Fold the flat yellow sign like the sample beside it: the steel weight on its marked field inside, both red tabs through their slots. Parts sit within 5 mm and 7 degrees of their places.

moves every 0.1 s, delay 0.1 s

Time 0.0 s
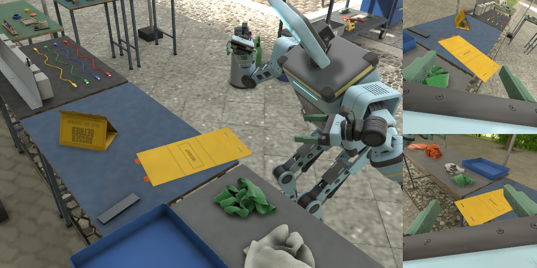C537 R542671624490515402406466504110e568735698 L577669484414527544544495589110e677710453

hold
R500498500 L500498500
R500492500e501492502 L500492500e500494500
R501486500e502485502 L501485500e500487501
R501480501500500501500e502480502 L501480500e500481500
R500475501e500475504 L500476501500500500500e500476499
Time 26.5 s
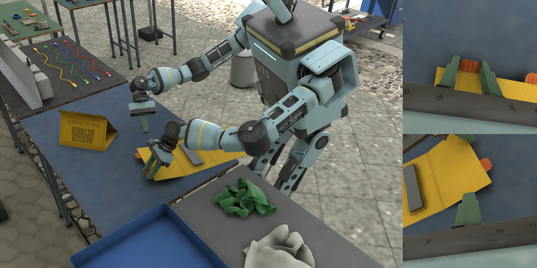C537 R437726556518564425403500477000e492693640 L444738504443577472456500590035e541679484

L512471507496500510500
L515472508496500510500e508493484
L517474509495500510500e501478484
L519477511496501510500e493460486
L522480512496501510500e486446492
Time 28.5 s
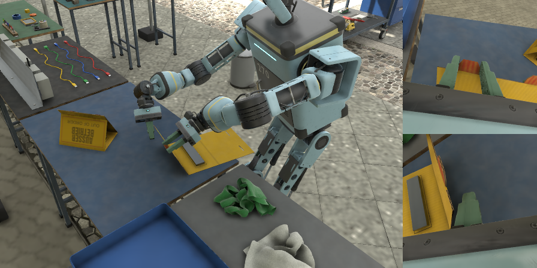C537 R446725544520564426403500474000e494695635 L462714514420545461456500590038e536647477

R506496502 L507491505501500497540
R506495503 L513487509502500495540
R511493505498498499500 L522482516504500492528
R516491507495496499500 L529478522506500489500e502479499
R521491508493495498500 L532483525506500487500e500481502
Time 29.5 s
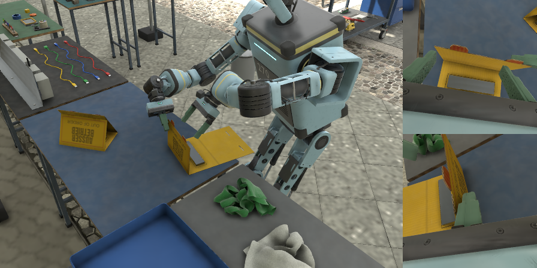C537 R463719551532552421407500463000e501703647 L486704533440575471456500590110e536637478

R524506510494495497500 L529520526507500485500
R523508509495496498500 L527524525507500485500
R522511509497497499500e517512509 L525528523508499485500
R521512510 L523530522508500485500
R519514509 L518525517506500488500
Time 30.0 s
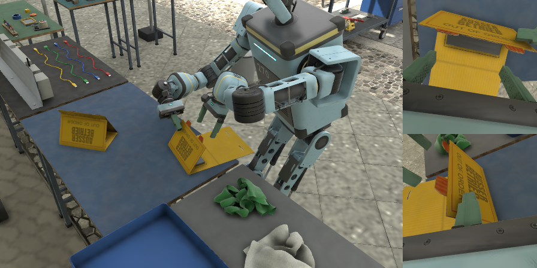C537 R475722556540543419411499455000e509710653 L501715546462590481456500590110e533646482

R517517509500500499500 L512518512504500492500e498511506
R516519508 L506509506
R514519507 L502503502
R511518506
R507515504
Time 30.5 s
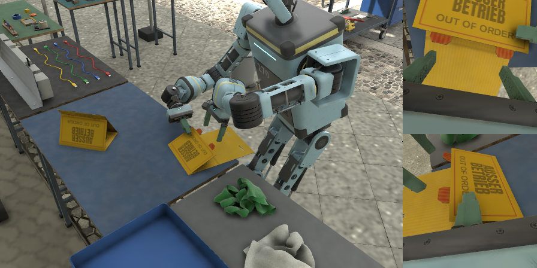C537 R484731561541542419411500455000e517714659 L508725553477597489456500590110e532651485

R504509502
hold
hold
R501503501
L500501500
R501505501 L498508500
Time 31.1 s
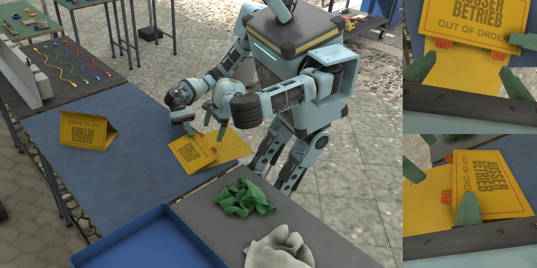C537 R487735562541541419411500455000e520715660 L508725553477597489456500590110e532651485

R502506501 L497517499
L496523499
R502506501 L496524499
L497520500500500500500
L500516500
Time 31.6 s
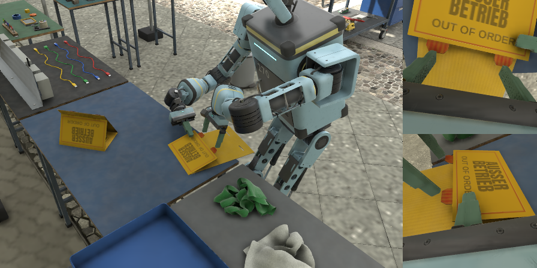C537 R487735562541541418411499455000e520715660 L506734552477597489456500590110e532657486

L498512499
L498510499
L499509499
L500508500
L500507500e499501502
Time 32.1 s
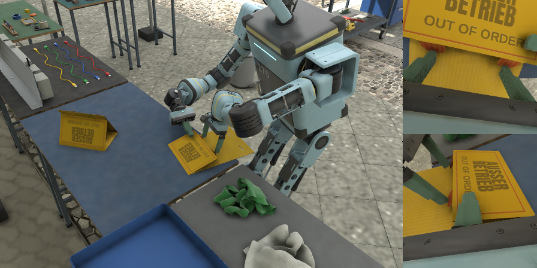C537 R487735562541541418411499455000e520715660 L506740552477597489456500590110e533661487

L501505500
L504499502
L510494505500501500500
L516485508499505500500
L520478510498509500500
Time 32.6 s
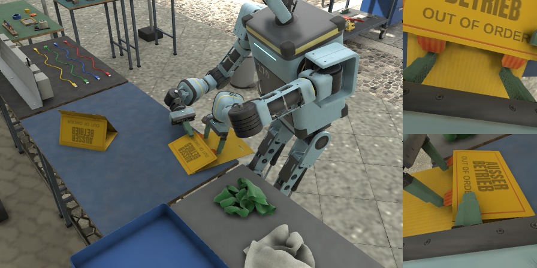C537 R487735562541541418411499455000e520715660 L509741553477597489456500590110e533662487

R500502501 L518478510497513500500
R498497500 L514482509496516500500
R494489498 L510490508496518500500e494486509
R490482496 L507498508496518500500e494489509
R488481495 L505501508496518500500
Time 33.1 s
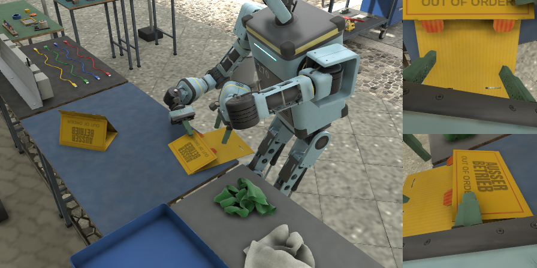C537 R486734562541542419411500454000e518714660 L517732558474596490477504597110e530655490

R488483494 L505502507496518499500
R487484493 L505502507496518500500
R487486493 L506502507497518500500
R487488493 L506502508497518500500
R487491493 L505502508496518500500e496492510
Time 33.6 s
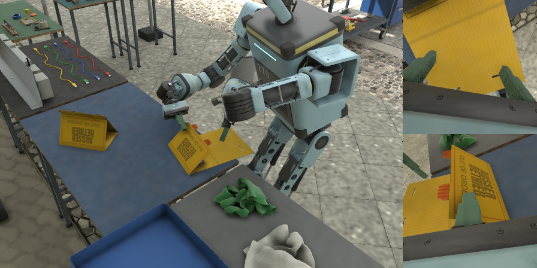C537 R479723558541542419411500454000e511711656 L520732563470595493515512598110e527652495

R490494494 L506502508496518500500e495491511
R493496497 L506501507496518500500e496492510
R497499499 L506502507496518500500e497494509
L505501507496518500500e497493509
L506502508496518500500e496493510
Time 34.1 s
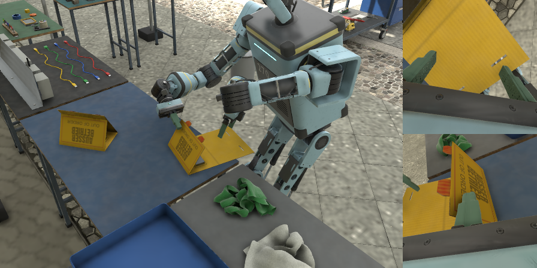C537 R474720556541542419411500454000e507708652 L523733567468595496548520586110e525648500

L506502508497518500500
L506501508497518500500
L506502507496518500500
L506502507496518500500
L506502507496517500500
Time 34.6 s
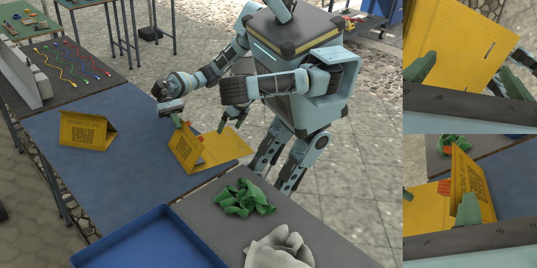C537 R474720556541542419411500454000e507708652 L526734571467595501574525562110e524645506

L504501506497514500500e498492510
L503501505498510500500
hold
L501500500500501500500
hold
